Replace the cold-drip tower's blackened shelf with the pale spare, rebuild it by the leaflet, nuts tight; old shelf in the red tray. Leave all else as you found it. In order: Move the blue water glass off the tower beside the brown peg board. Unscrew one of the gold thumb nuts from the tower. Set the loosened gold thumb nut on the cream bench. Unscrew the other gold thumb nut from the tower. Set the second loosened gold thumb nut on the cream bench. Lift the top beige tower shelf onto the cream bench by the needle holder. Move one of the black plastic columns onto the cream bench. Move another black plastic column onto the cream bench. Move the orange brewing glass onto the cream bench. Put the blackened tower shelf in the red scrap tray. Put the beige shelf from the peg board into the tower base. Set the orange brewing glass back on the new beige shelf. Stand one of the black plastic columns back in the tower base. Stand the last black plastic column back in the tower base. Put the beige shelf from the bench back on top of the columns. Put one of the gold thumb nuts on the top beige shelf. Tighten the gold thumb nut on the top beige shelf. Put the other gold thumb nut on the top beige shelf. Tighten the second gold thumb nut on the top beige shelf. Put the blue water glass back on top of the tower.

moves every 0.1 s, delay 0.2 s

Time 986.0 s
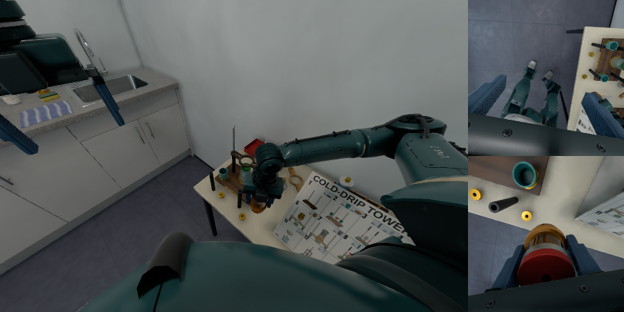C544 R524627314500600500598500483058e597556313 L437541301500600500580500561110e384506250 E482545

R508534509500492500500e498507499
R507533508500492500500
R505533506501495500500
R503533504
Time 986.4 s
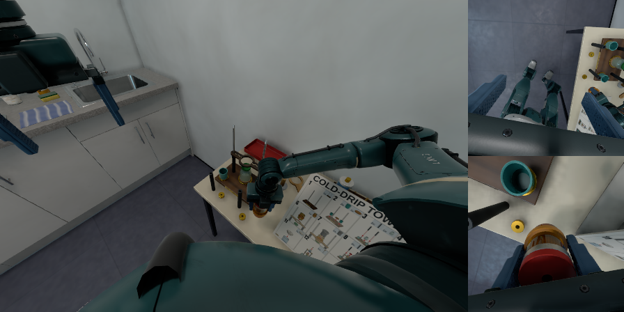C544 R528643318500600500600500494058e596560312 L437541301500600500580500561110e384506250 E482545

R502528502
R500520500
R500514500
R499510500
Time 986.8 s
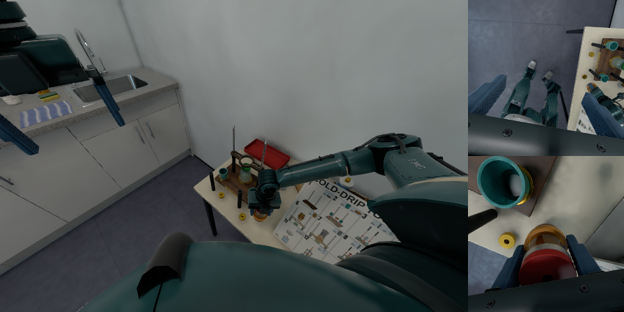C544 R530656319501600501600499497058e593566311 L437541301500600500580500561110e384506250 E482545

R500506500
hold
hold
R500501500500500500514
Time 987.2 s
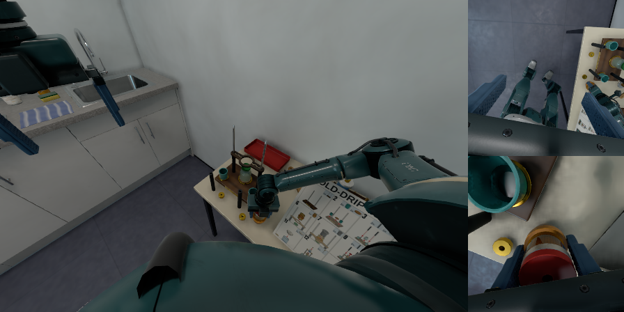C544 R529659319501600501600499497058e593567311 L437541301500600500580500561110e384506251 E482545

hold
R500500500
hold
hold
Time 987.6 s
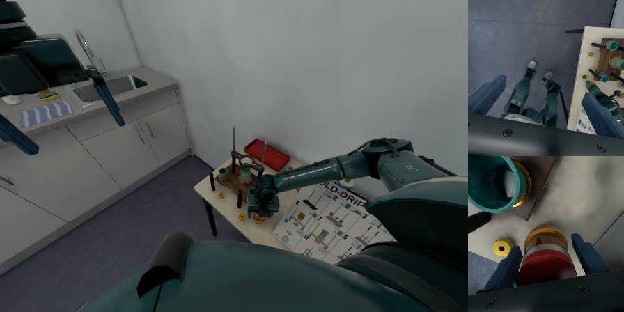C544 R529660319501600501600499498072e592567311 L437541301500600500580500561110e384506250 E482545

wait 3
R500485500500500500516
R501470500
R501462501e510480501
R499462501e506480503
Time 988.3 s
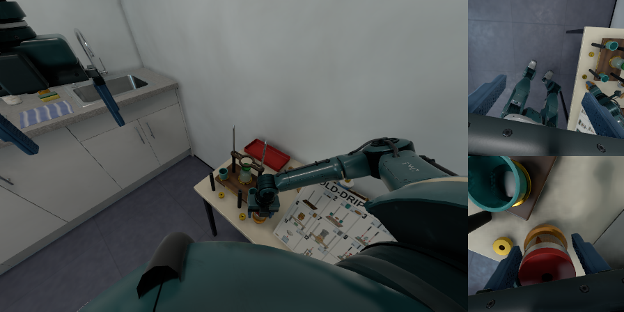C544 R529655319500600501600500497079e595564311 L437541301500600500580500561110e384506250 E482545

R490462506499498500500
R480466512499496500500
R471468518500495500500
R467471521500495500500
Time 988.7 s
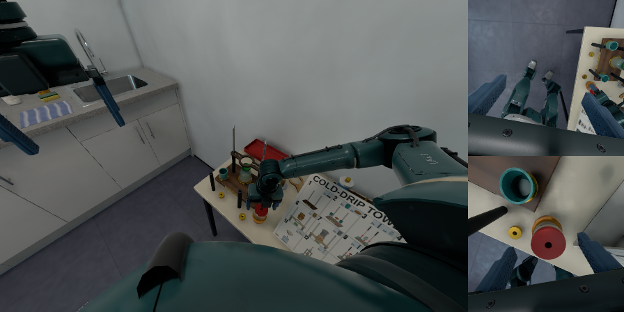C544 R527639321500600500600500499088e594557314 L437541301500600500580500561110e384506251 E482545

R466472522500494500500
R467472525500493500500
R473473532500493500500
R483476538500493500500
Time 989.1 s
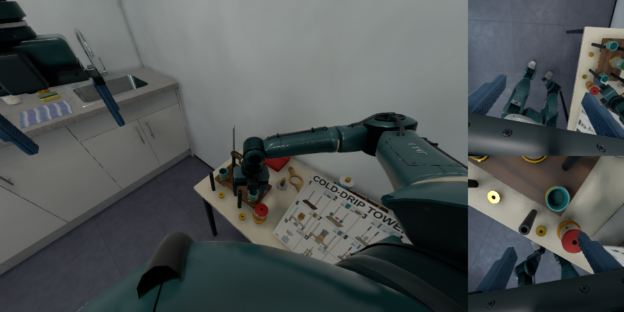C544 R513626330500600500600500508088e583554321 L437541301500600500580500561110e384506250 E482545

R496481542500493500500e488487506
R508486545500493500500
R517491546500494500500
R522493545500495500500
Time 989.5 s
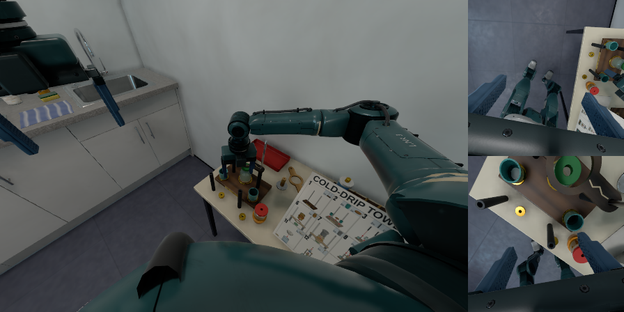C544 R508617347500600500598500518088e577549323 L437541301500600500580500561110e384506250 E482545

R520495538501495500500
R515496528501496500500
R508498515
hold
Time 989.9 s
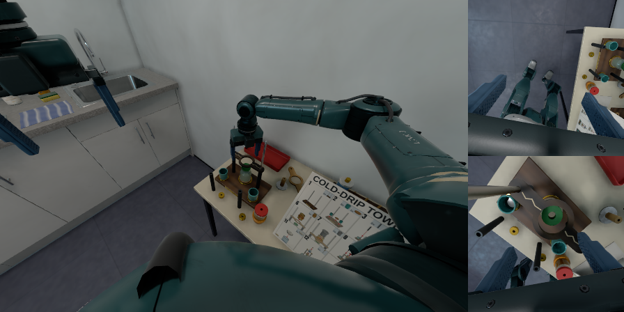C544 R516614364500600500597500526088e577548323 L437542301500600500580500561110e384506250 E482545

hold
R500500500
R500503500
R500516501
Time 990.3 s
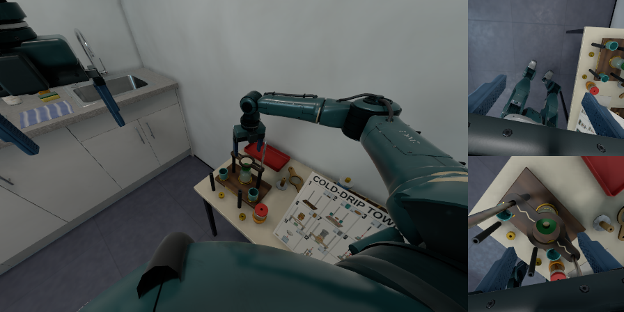C544 R517613367500600500596500527088e577548324 L437542301500600500580500561110e384506250 E482545

R500531500
R500533500
R500526500e494508501
R500514500e498503500
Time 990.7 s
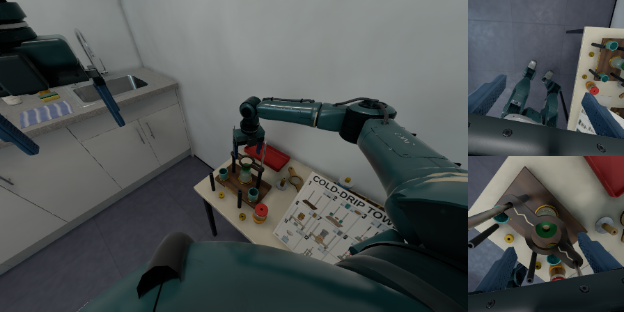C544 R518622367500600500596500527088e575553323 L437542301500600500580500561110e384506250 E482545

hold
R500500500
hold
R500500500500500500460
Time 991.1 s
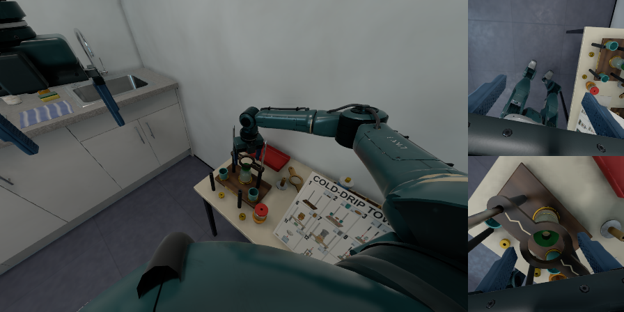C544 R518627367500600500596500527088e575553323 L437541301500600500580500561110e384506250 E482545

R500500500500500500460
R500500500500500500460
R500500500500500500460
R500500500500500500490
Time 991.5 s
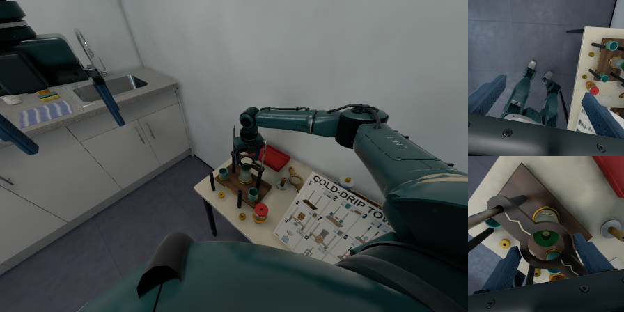C544 R518627367500600500596500527072e575553323 L437541301500600500580500561110e384506250 E482545

R500500500500500500490
R500500500500500500490
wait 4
R500487500
R500473500
R500466500
R500467500
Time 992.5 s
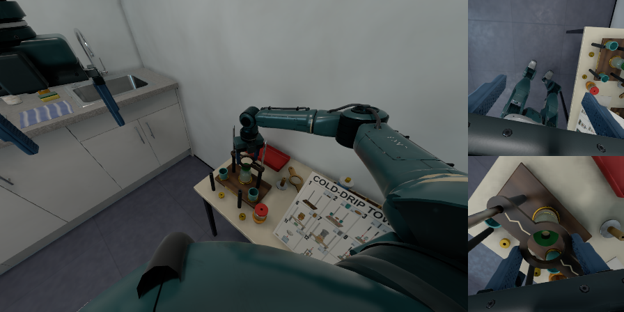C544 R517623367500600500596500527071e576551323 L437541301500600500580500561110e384506250 E482545

R500467500
R500467500
R500467500e501484501
R500467500e499482502
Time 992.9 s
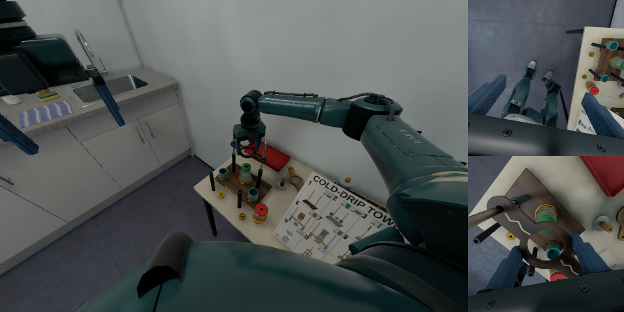C544 R518609367500600500596500527071e578545324 L437541301500600500580500561110e384506250 E482545

R500467500
R500468500
R500466500
R502468500
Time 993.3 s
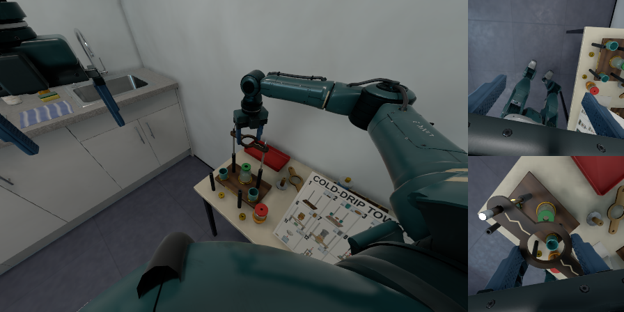C544 R517595367500600500596500527071e578539324 L437541301500600500580500561110e384506250 E482545

R514471501500499499500
R528479502500498499500
R539496502500498500500
R545514502500498500500e532503486
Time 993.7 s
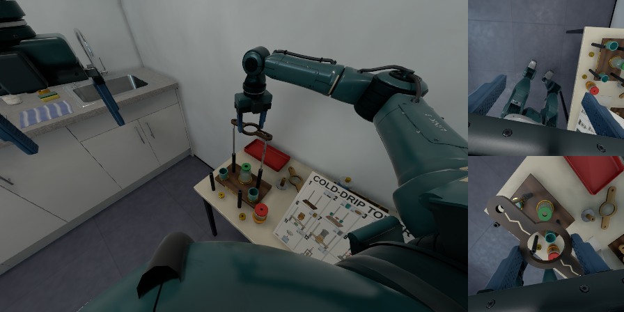C544 R522581367500600500596500528071e582534322 L437541301500600500580500561110e385506250 E482545

R544529502500497500500
R538535502500497500500
R536539502499497500500
R537539502500497500500
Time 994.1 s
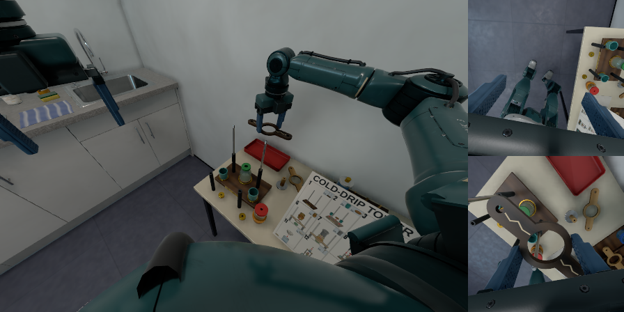C544 R539589368500600500595500532071e594538316 L437541301500600500580500561110e384506250 E482545

R537539501500497500500
R537539501500497500500
R536539502500498500500
R537539502500498500500
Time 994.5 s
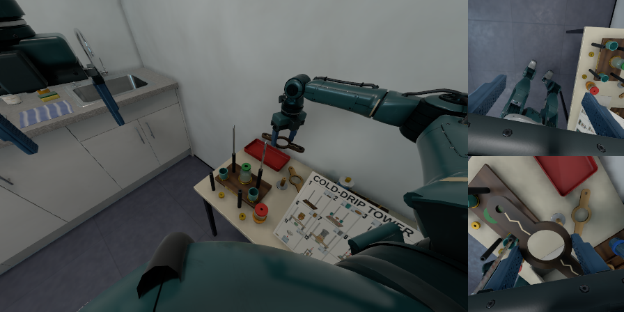C544 R555606368500600500593500536071e602544310 L437541301500600500580500561110e384506250 E482545

R537539502501497500500
R536538501501497500500e507508493
R531533501500498500500e504505495
R523525501500498500500
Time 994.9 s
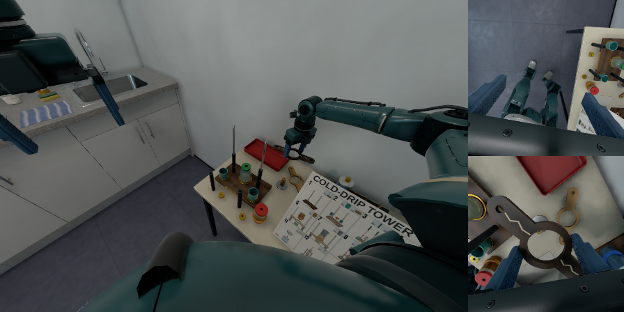C544 R571623369500600500592500540071e607548306 L437541301500600500580500561110e384506250 E482545

R513514500
hold
R500500500
hold
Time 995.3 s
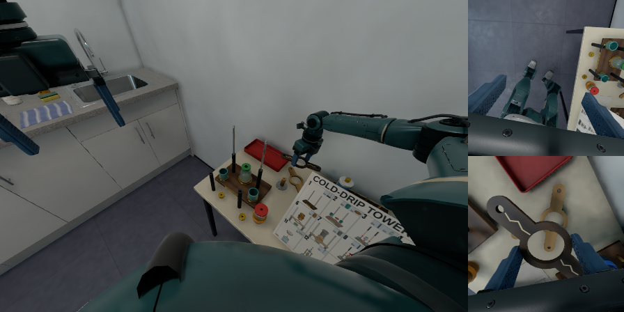C544 R580632369500600500591500542071e607550305 L437542301500600500580500561110e384506250 E482545

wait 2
B503501500
B510506500
B521512500
B532519499
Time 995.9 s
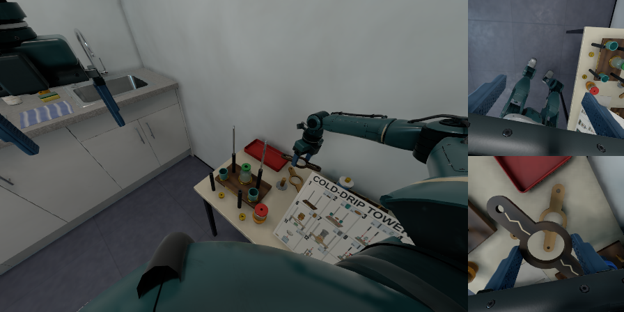C544 R579632369500600500591500542071e606550306 L437541301500600501580500561110e383506251 E482545

B541523499
B548527499
B553530499
B556532499
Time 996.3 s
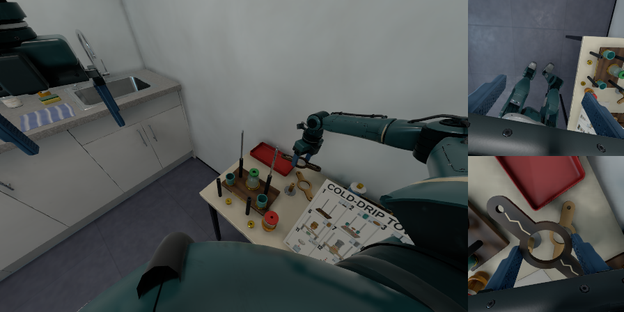C544 R579632369500600500591500542071e605550308 L437541301500600501580500561110e382506253 E482545

B556533499
B554531499
B549528499
B542524499
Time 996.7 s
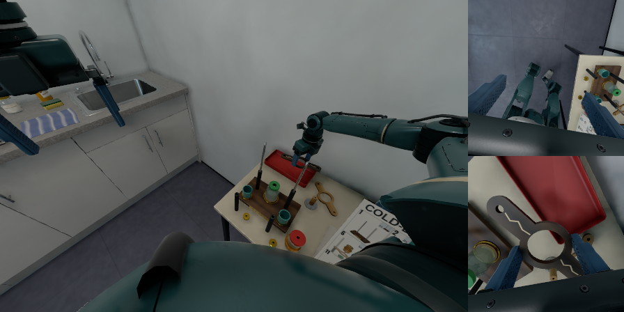C544 R579632369500600500591500542071e605550307 L437542301500600500580500561110e382506252 E482545

R501500500 B533519500
B524514500
B513508500
hold
